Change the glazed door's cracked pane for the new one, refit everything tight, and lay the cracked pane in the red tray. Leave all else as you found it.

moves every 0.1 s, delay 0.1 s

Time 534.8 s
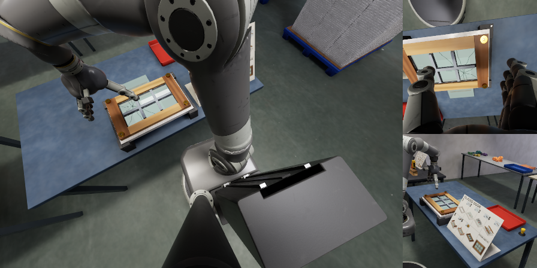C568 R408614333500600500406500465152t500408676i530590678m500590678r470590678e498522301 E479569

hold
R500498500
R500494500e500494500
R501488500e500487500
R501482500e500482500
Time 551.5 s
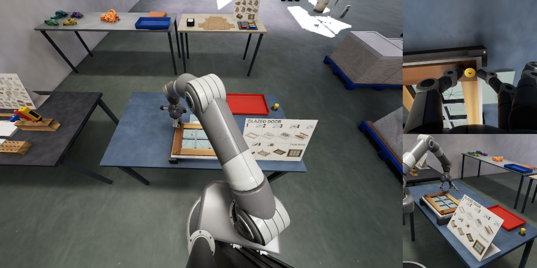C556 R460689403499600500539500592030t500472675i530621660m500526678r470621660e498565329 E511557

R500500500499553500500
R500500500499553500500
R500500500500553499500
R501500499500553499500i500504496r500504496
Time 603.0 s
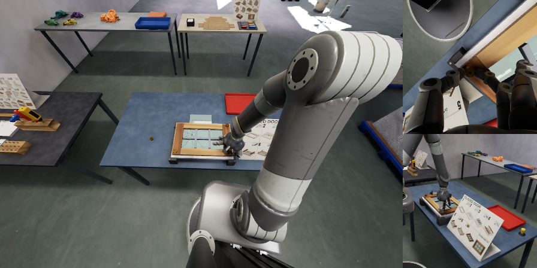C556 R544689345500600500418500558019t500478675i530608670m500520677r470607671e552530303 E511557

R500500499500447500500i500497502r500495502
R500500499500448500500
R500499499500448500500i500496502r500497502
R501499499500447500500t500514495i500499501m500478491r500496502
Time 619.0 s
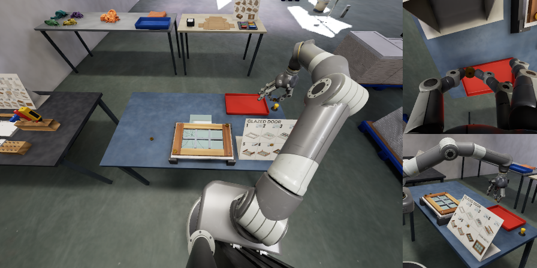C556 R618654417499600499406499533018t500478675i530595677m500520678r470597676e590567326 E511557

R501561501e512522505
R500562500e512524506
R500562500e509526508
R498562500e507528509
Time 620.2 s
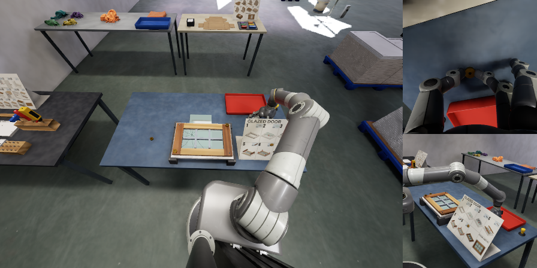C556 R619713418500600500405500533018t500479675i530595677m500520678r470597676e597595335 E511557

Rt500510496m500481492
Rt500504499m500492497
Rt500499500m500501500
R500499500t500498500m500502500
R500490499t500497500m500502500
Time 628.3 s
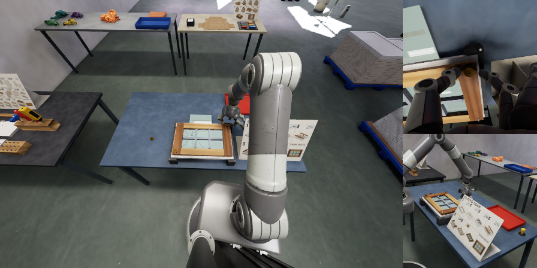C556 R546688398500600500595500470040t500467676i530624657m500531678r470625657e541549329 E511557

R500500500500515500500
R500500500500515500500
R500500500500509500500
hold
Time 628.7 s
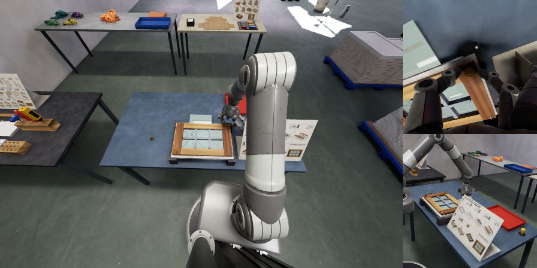C556 R546688398500600500588500452040t500467676i530624657m500531678r470625657e538549329 E511557

hold
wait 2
R500501500t500505500m500495500
R500501500499500500500t500513500m500487500
Rt500513500m500487500
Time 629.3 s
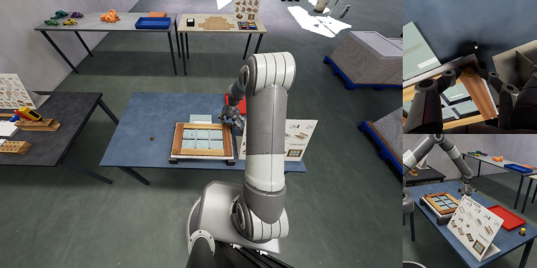C556 R546689398500600500588500452031t500471676i530624657m500526679r470625657e538550329 E511557

Rt500505499i500499501m500494498r500499501
Rt500512495i500496504m500483492r500496504
Rt500520491i500494505m500470485r500493506
R500500500500496500500t500527487i500492506m500463480r500491507
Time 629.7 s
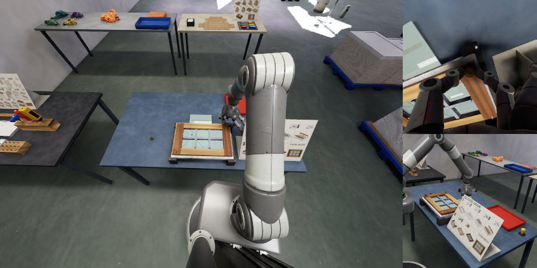C556 R546689398500600499588500452019t500477676i530621660m500519677r470621660e538550329 E511557

R500499500500477500500i500492506m500462480r500491507
R500499500500457500500t500527488i500492506m500462480r500494504
R501499500500448500500t500526488i500492505r500497502e523499499
R501500500500447501500i500492505
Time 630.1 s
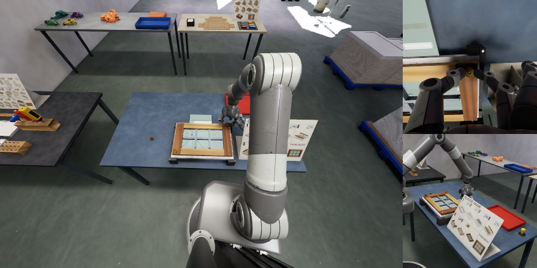C556 R546688399500600500600500506015t500479675i530611667m500518677r470606671e545549329 E511557

R501501500500447501500i500492505r500502499
R498505498499446500500t500517492i500492505m500471484
R498505498499447500500t500516493i500492504m500472485
R499505497499447501500t500515493i500491504m500473485
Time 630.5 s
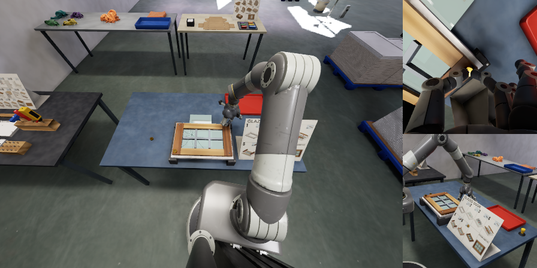C556 R546687399501600500562499578002t500486672i530602673m500511675r470608670e553550328 E511557

R500505497499447501500i500493504m500474486
R501505497499447500500t500513494m500476487
R501505496499447500500m500477488
R502505497499447501500t500512495
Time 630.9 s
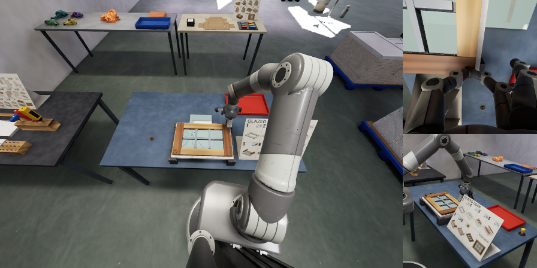C556 R546687399500600500483500599002t500486672i530595676m500511675r470608670e561551328 E511557

R503505497499447501500i500499500m500478489e523508501
R503505497499447500500e521509501
R504505498499448500500t500511495m500479489e519509501
R504505499499448500500i500501499m500480490e518509501
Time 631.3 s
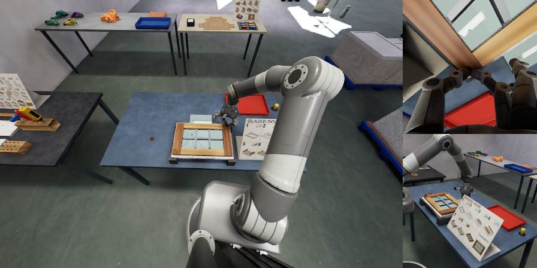C556 R545687399500600500416500554002t500486673i530594677m500512675r470608670e570554328 E511557

R504505499500448500500t500505498i500508496m500487494r500504497e517509501
R504505500500454500500t500494501i500520489m500502500r500507495
R504505501500489500500t500486503i500522487m500513503r500514489
R504506501499530499500t500484504i500520486m500515504r500512490
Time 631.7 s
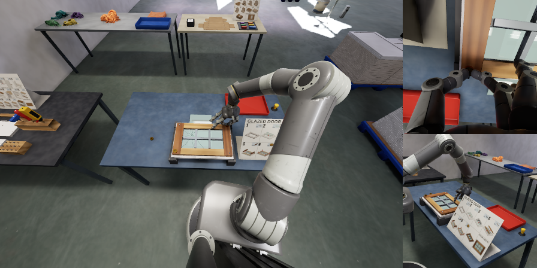C556 R546687399499600500400499503006t500485672i530611668m500515675r470616665e574556327 E511557

R502506500499549499500t500483505i500514489m500515504r500509492
R500505500500552500500t500492502m500515505r500505496
R500503500500553500500t500498500r500505496
R500499499500553500500m500499500r500505496
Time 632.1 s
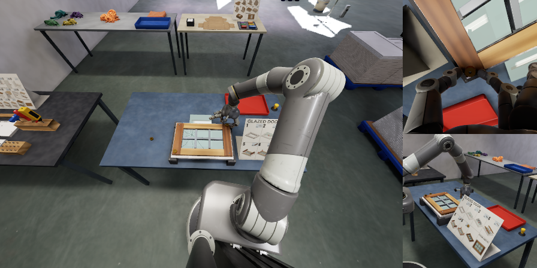C556 R546689399500600500431500572036t500470676i530624657m500530679r470623659e567554328 E511557

R500500500500553500500r500502498e485495500
R500500500500553500500t500501500m500496499
R500500500500553500500
R500499500500553499500
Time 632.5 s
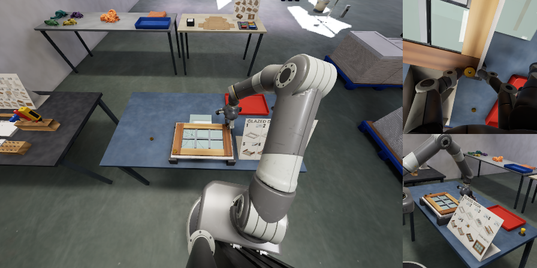C556 R546689399500600500507500600032t500471676i530625657m500527678r470625657e560551328 E511557

R500500500500553499500
R499500500500553500500
R500500500500553500500e485498500
R500500500500553500500
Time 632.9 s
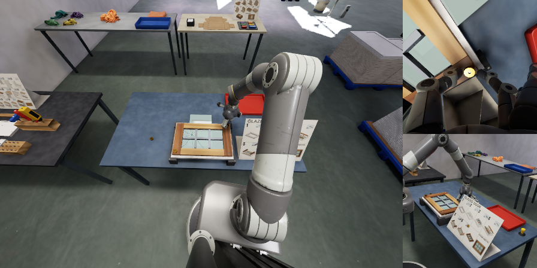C556 R546689399500600500579500562032t500472676i530625657m500527678r470625657e551550329 E511557

R500500500500553500500
R500500500500552500500t500502500m500498500
R500500500500552499500t500505500m500494500
R500500500500552499500t500505500
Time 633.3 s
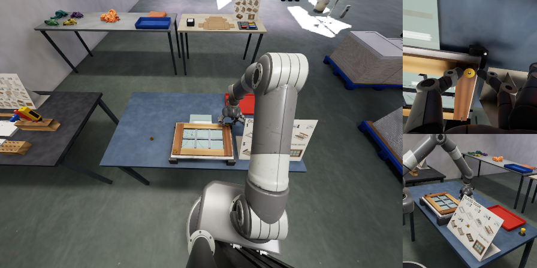C556 R546689399500600500599500483028t500473676i530625657m500525678r470625657e542550329 E511557

R500500500500537500500t500505500m500494500
R500500499500514500500t500505500m500494500
Rt500507498i500498502m500489496r500498502
Rt500517493i500493506m500474488r500494505
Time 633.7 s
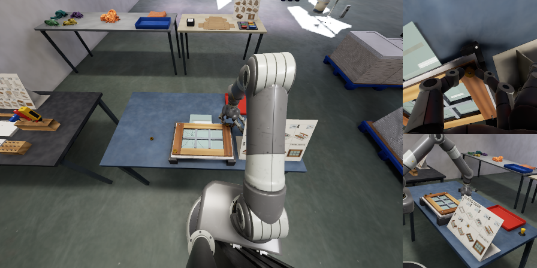C556 R546688399500600500588500452021t500476676i530625657m500520679r470625657e539550329 E511557

Rt500525488m500463480r500493506
R500500500500483500500t500523490i500492506m500467483r500493506
R500500500500461500500t500521491i500492506m500469485r500492506
R501500500500450500500t500519493i500492506m500471487r500492506e522499500
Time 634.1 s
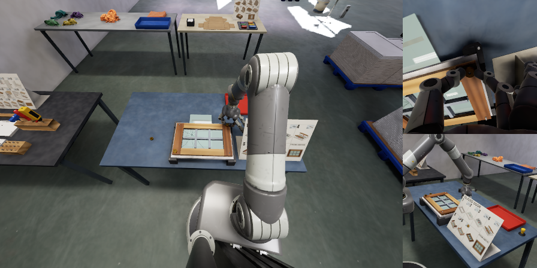C556 R546689399500600500598500480017t500478675i530615664m500519678r470616664e542550329 E511557

R501500500500447500500t500518493i500492505m500472487r500492506
R501500500500447500500t500517493i500492505m500473488r500492505
R501500499500447500500i500492505m500474488
R501500499500447500500t500517494i500492505m500475489r500497502
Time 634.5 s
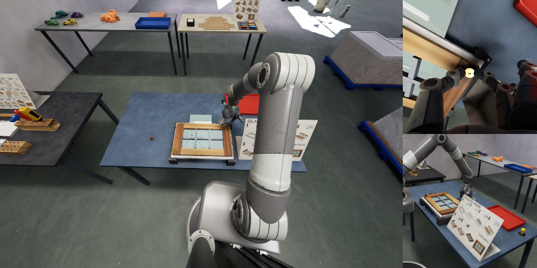C556 R546689399500600500581500559018t500478675i530606671m500519678r470606671e551550329 E511557

R501500500500447501500i500492505r500496502
R501500500500447500500t500516494i500494503r500495502
R501500500500447500500r500497501
R501500500500447500500r500496502
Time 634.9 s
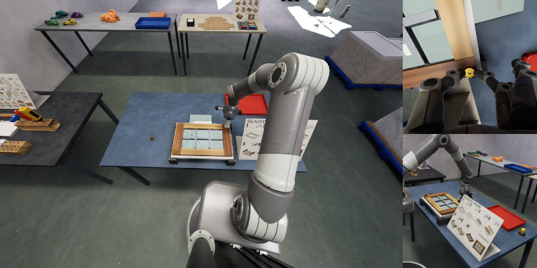C556 R546689399500600500511500599018t500478675i530597675m500519678r470601673e559551328 E511557

R502500500500447500500i500498501r500494503e522506499
R502500500500447500500
R502500500500447500500
R502500500500447500500
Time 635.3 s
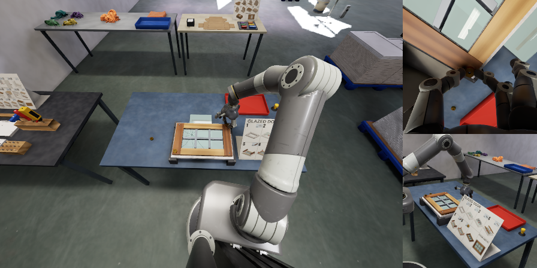C556 R546688399500600500434500575018t500478675i530596676m500519678r470596676e567554328 E511557

R502500500500449500500t500515494i500499500m500477490r500499500
R502500500500450500500t500507498m500488496
R501501501500449500500t500499500i500501500m500499500r500501500
R501501501500473500500t500498500i500501500m500501500
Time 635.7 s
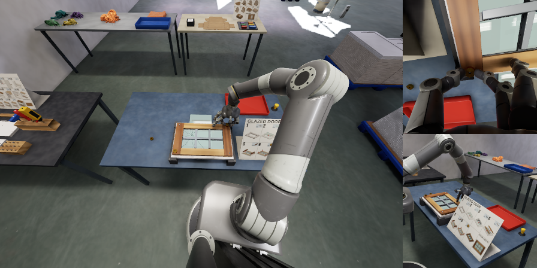C556 R546688399500600500400500504019t500478675i530595676m500520678r470595676e574556328 E511557

R501501500500515500500t500497500m500502500
R500501500500543500500t500496500m500502499
R500500500500551500500t500496500m500502499e488495501
R501499500500552500500t500497500
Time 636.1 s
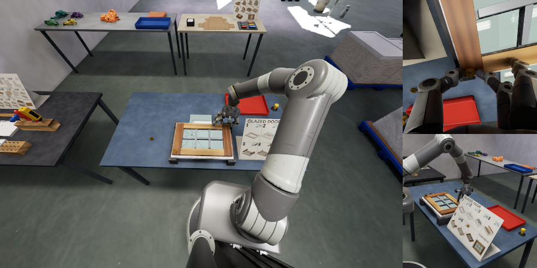C556 R546689399500600500413500550026t500474676i530596676m500524678r470596676e571555328 E511557

R501500500500553500500i500509495m500502500r500509495
R499500500500553500500i500516491r500515491
R499500500500553500500t500499500i500520487r500516490
R500500500500553500500i500518487m500501500r500516489
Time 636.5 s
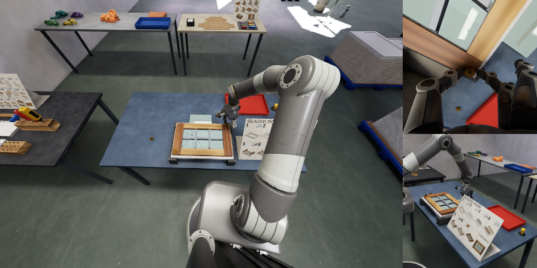C556 R546689399500600500478500598029t500473676i530610668m500525678r470609669e563552328 E511557

R500499500500553500500i500513490r500514489
R500499500500553500500i500508493r500511492
R500500499500553500500i500505496
R500500499500552500500e485498500
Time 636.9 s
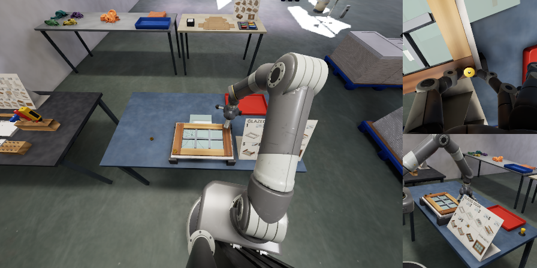C556 R546689399500600500558500582031t500472676i530623658m500526678r470624658e554550329 E511557

R500500500500553500500r500501499
R500500500500553500500
R499500500500553500500
R500500500500553499500t500504500m500495500
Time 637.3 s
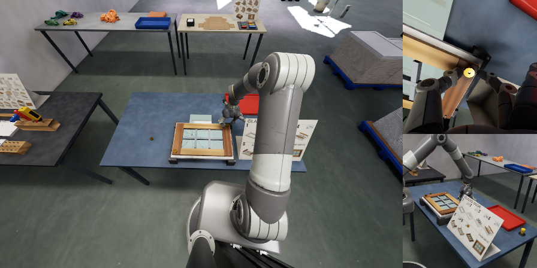C556 R546689398499600500599501512031t500472676i530625657m500526678r470624657e546549329 E511557

R500500500500552499500
R500500500500544500500t500504500
R500500500500523500500t500504500m500495500
Rt500501500m500498500
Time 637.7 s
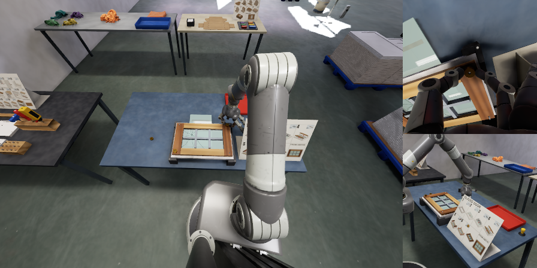C556 R546688399500600500588500452023t500476676i530625657m500522678r470625657e539550329 E511557

Rt500506498i500498502m500489496r500496503
Rt500512496i500494505m500480492r500493506
R500500500500491500500t500515494i500492507m500476489r500493506
R500500500500470500500i500492506m500477490r500492506e515499500
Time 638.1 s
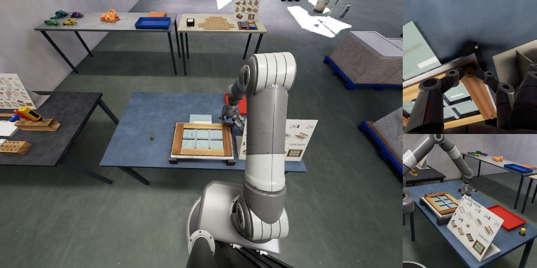C556 R546689399500600500590500457019t500477675i530620661m500520677r470619662e539550329 E511557

R500500500500453500500t500516494i500492506m500476490r500492506
R501499500500447500500i500492506r500492506
R501499500500446500500i500492505r500492505
R501500500500447500500i500492505r500492505
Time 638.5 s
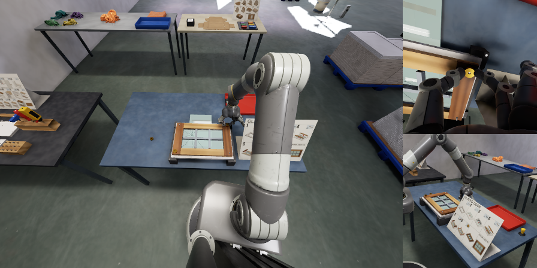C556 R546689399500600500594500533018t500478675i530610668m500519677r470610669e548550329 E511557

R501500499500447500500i500493504r500492505
R501500499500447500500i500493504r500492505
R501500499500447501500
R501500499499447501500i500494503
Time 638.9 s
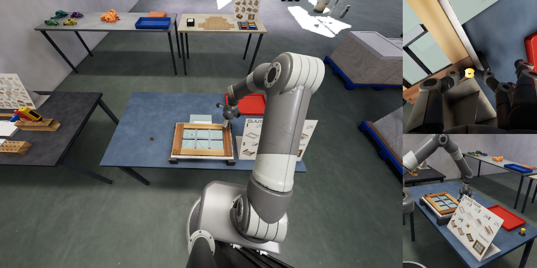C556 R546689399500600500539500592018t500478675i530602673m500519677r470600674e556551328 E511557

R501500500499447500500e521506500
R501500500500447500500
R502500500500448500500i500497501
R502500500500447500500
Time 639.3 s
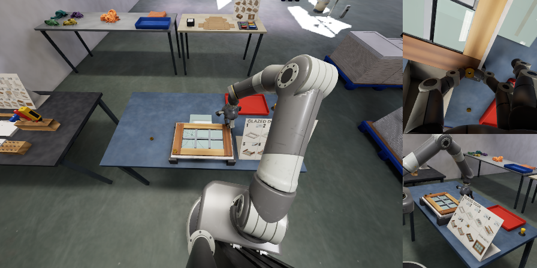C556 R546688399500600500458500591018t500478675i530598675m500519677r470599675e565553328 E511557

R502500500500447500500i500497501
R502500500500449500500
R502500500500450500500t500510497m500484494
R502500500500450500500t500502499i500501500m500496499
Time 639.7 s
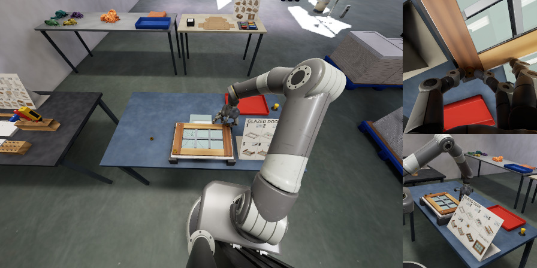C556 R546688398500600500405500532018t500478675i530595676m500520678r470599675e572555328 E511557

R501500501500459500500t500499500m500501500e515507500
R501500501500498500500t500497500m500501500
R501501500500535500500t500496500m500502499
R500501500500549500500m500501499
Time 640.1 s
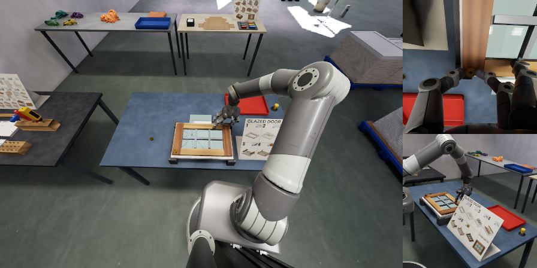C556 R546689399500600500403500523024t500476675i530596676m500523678r470599675e573556328 E511557

R500500500500552500500t500498500
R500499500500553500500m500501500
R500500499500553500500i500502499m500501500r500502499
R500500500500553500500t500499500i500515492m500502500r500513492
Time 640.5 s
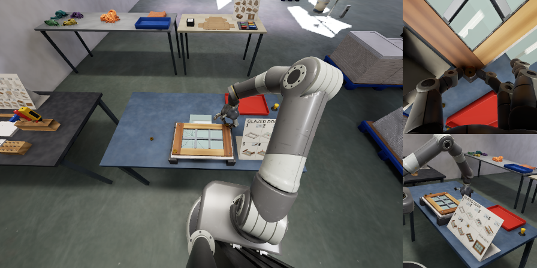C556 R546689399500600500451500587027t500474675i530596676m500524678r470599675e565553328 E511557

R500500500500553500500i500517490r500519488
R500500500500553500500t500498500i500516490r500518487e486496500
R499499499500553500500i500513491r500511491
R500500499500553500500i500512491r500505496
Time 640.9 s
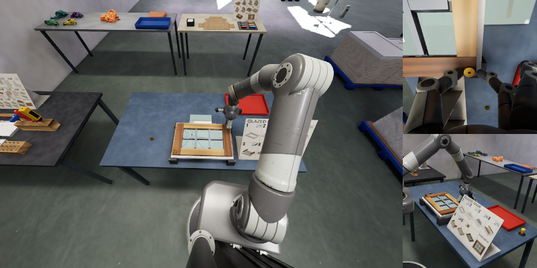C556 R546689399500600500532500595030t500472675i530616665m500526678r470617664e558551328 E511557

R500500500500553500500r500510492
R500500500500553500500i500505496r500509492
R500500500500553500500r500505496
R500500500500552500500
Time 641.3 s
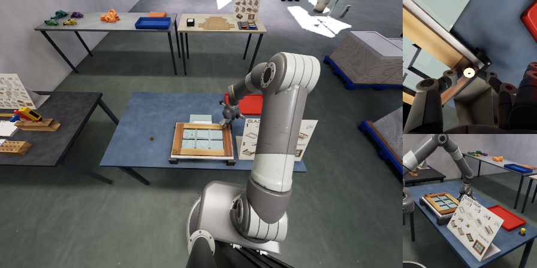C556 R546689399500600500592501540031t500472675i530624658m500526678r470625657e549550329 E511557

R500499500500552499500t500502501m500498501
R500500500500553499500t500509501m500491501e482499500
R499500500500551500500t500503500i500499501m500495499r500500499
R500500500500532500500t500502500i500500499m500497500r500501498
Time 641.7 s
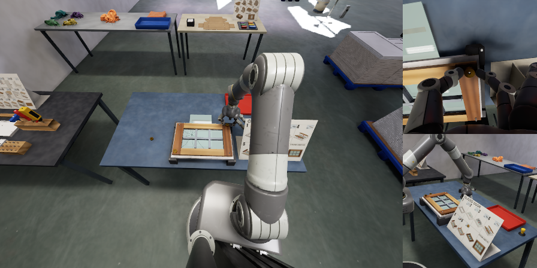C556 R546689399499600500592500460022t500476676i530624657m500521679r470623659e541550329 E511557

Rt500503499m500495498
R501500500500501499500t500510497i500497503m500485495r500501499
Rt500516494i500494505m500477491r500498501
Rt500518493i500492506m500475489r500495504
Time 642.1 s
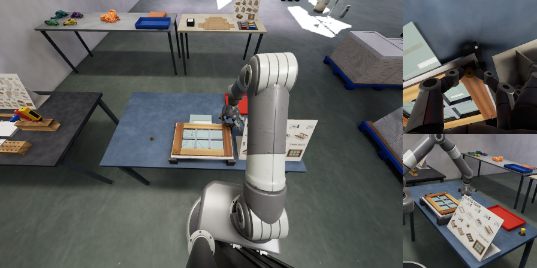C556 R546689399500600500588500452019t500477676i530623659m500519678r470617663e540550329 E511557

R500500500500497500500i500490508m500476490r500494504
R500500500500479500500i500494505r500496503
R500499500500458501500i500497502r500498501
R501499499500448501500t500516494i500498501
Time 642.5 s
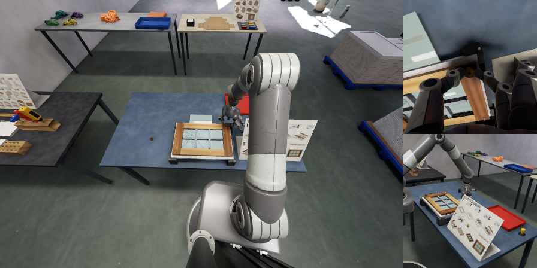C556 R546689399500600500599500483018t500478675i530610669m500519678r470608670e543550329 E511557

R501500499500446500500r500501499
R501500499500447500500i500496502r500502498
R501500499500447500500i500495503
R501500499500447500500i500495503e522503499
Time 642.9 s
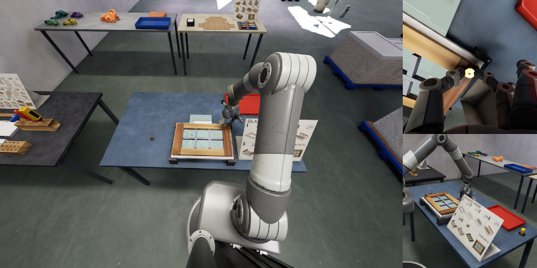C556 R546689399500600500578500562018t500477675i530606671m500519678r470603674e551550329 E511557

R501499499500447500500i500495503
R501500499499447500500
R501500500499447500500
R502500500500447501500
